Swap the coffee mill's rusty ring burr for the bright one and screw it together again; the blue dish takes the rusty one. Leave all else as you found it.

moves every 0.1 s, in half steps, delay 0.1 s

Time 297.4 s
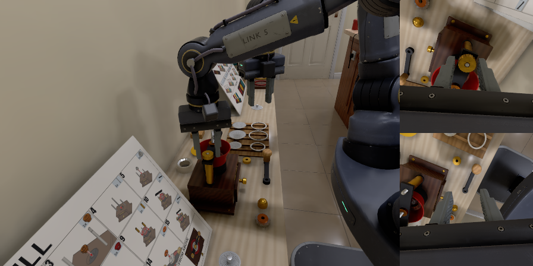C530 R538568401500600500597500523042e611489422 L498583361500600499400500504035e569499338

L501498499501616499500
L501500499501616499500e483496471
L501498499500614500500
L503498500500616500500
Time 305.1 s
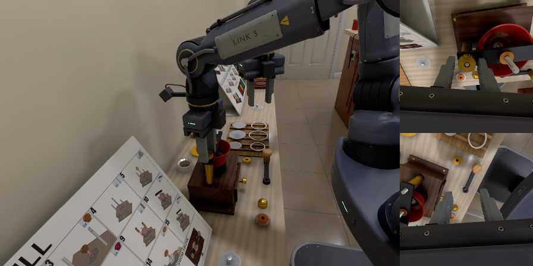C530 R538568400500600500597500523042e611489422 L498583361500600500553500585035e561498321

L501498499500618500500
L503498500500618500500
L503498500500618500500
L501498499500614500500
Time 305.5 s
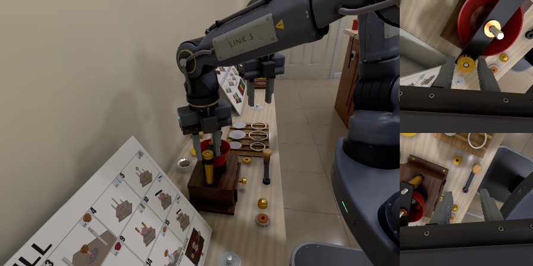C530 R538568400500600500597500523042e611489422 L498583361500600500596500526035e558499316

L501498499500614500500
L503498500500616500500
L503500500500616500500
L503500500500616500500
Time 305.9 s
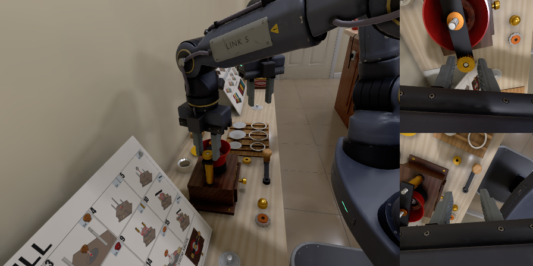C530 R538568400500600500597500523042e611489422 L498583361500600500579500438035e555501311

L501500499500616500500e488508487
L501498499500610500500
L501498501500570500500
L501498501500526500500
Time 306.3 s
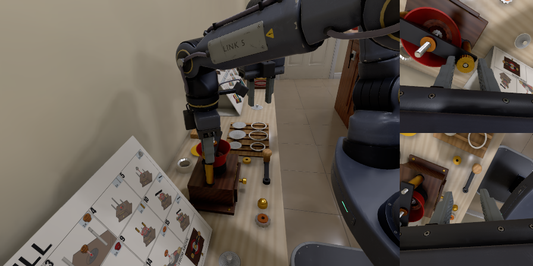C530 R538568400500600500597500523042e611489422 L498583361500600500508500400035e552503308

hold
L503498500500500500482
hold
hold
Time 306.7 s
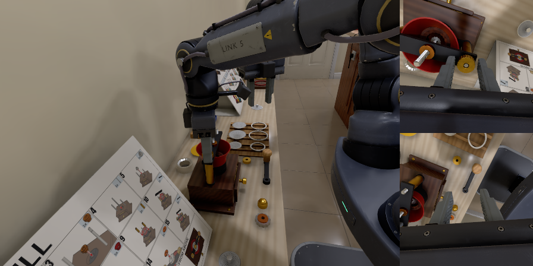C530 R538568400500600500597500523042e611489422 L498583361500600500496500400035e552503308

hold
hold
hold
L501498499500492500500
L501498499500452500500
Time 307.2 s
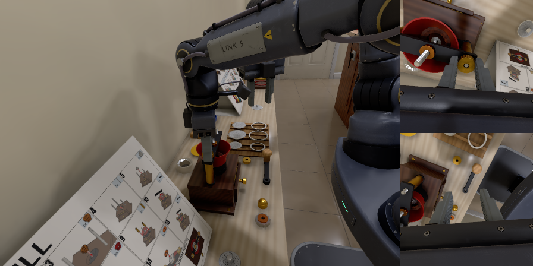C530 R538568400500600500597500523042e611489422 L498583361500600500496500400026e552503307

L501498499500410500500
L501498499500388500500
L501498499500384500500
L501498499500382500500
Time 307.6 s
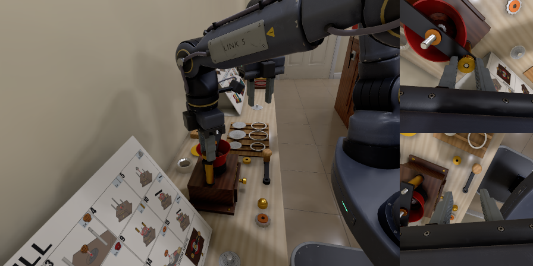C530 R538568400500600500597500523042e611489422 L498583361500600500547500412026e553502310

L503498497500384500500
L503498497500382500500
L503498497500384500500
L503498497500384500500
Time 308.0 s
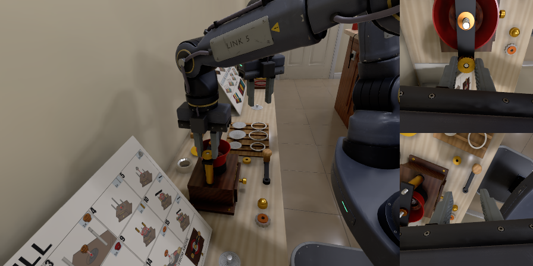C530 R538568400500600500597500523042e611489422 L498583361500600500597500476026e556500314

L503498497500382500500
L503498497499384499500
L503498497499382499500e516494533
L503498497500382500500
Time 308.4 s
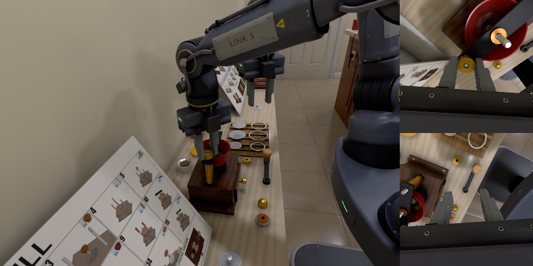C530 R538568400500600500597500523042e611489422 L498583361500600501589500546026e559499318

L504498498500382500500
L504498498499382499500
L504498498499386499500
L504498498500384500500
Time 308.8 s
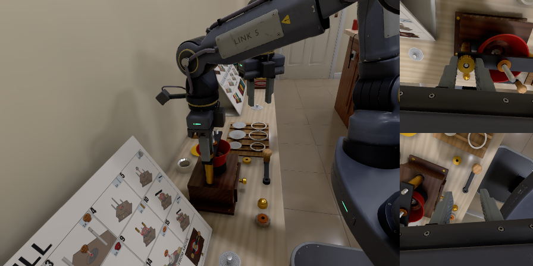C530 R538568400500600500597500523042e611489422 L498582361500600500514500599026e563498324

L504498498500384500500
L504498498500382500500
L504498498500384500500
L504498498500386500500
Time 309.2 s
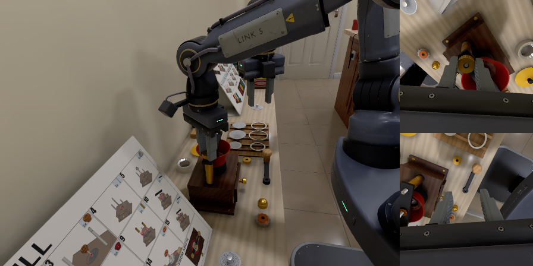C530 R538568400500600500597500523042e611489422 L498582361500600500444500583026e566497330

L504498498500384500500e514508542
L503498500500386500500
L503498500500392500510
L503498500500430500509
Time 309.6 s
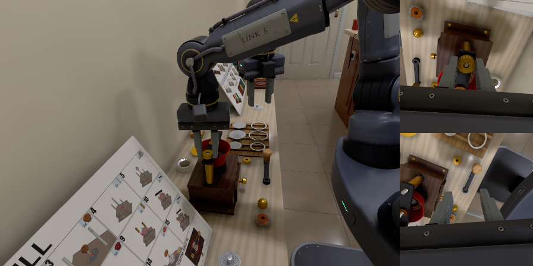C530 R538568400500600500597500523042e611489422 L498582361500600500400500504026e569499338

L503498500500470500500
hold
hold
hold
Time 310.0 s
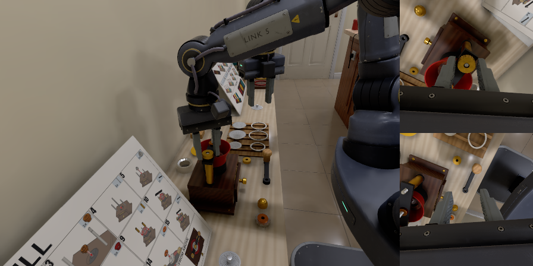C530 R538568400500600500597500523042e611489422 L498582361500600500404500472033e570499341

L501500499500510500500
L501500499500548500500
L501498499500590500500
L501498499500610500500
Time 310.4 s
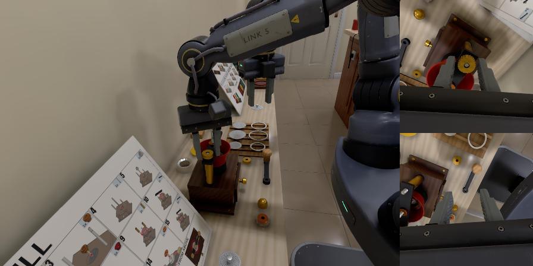C530 R538568400500600500597500523042e611489422 L498582361500600500402500478035e570499339

L501498499500616500500
L501498499500614500500
L501498499500618500500
L501498499500616500500
